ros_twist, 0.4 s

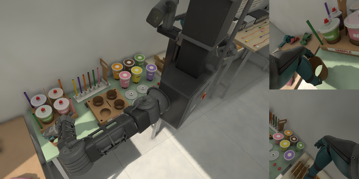R 327 -446 475, 0 0 -100, 100 0 0, 96, tips 15 -12 123, 21 106 124, 4 106 125, -13 107 122. L 469 522 86, 0 0 -100, -76 -65 0, 70, tips 15 -5 125, 24 -90 126, 6 -90 125, -10 -42 57. Base. Camera -206 661 1151, 41 -53 -74, -75 -66 6

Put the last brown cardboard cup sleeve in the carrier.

right_twist: {linear: {x: 0.000, y: 0.000, z: 0.000}, angular: {x: 0.00, y: 0.00, z: 0.00}}
right_gripper: {position: 0.096}
right_thumb: {thumb_x: 0.000, thumb_y: 0.000, thumb_z: 0.000}
right_index: {index_x: 0.000, index_y: 0.000, index_z: 0.000}
right_middle: {middle_x: 0.000, middle_y: 0.000, middle_z: 0.000}
right_ring: {ring_x: 0.000, ring_y: 0.000, ring_z: 0.000}
left_twist: {linear: {x: -0.040, y: -0.237, z: 0.035}, angular: {x: 0.01, y: -0.01, z: 0.00}}
left_gripper: {position: 0.055}
left_thumb: {thumb_x: 0.000, thumb_y: 0.000, thumb_z: 0.000}
left_index: {index_x: 0.000, index_y: 0.000, index_z: 0.000}
left_middle: {middle_x: 0.000, middle_y: 0.000, middle_z: 0.000}
left_ring: {ring_x: 0.000, ring_y: 0.000, ring_z: 0.000}
cmd_vel: {linear: {x: 0.000, y: 0.000}, angular: {z: 0.000}}
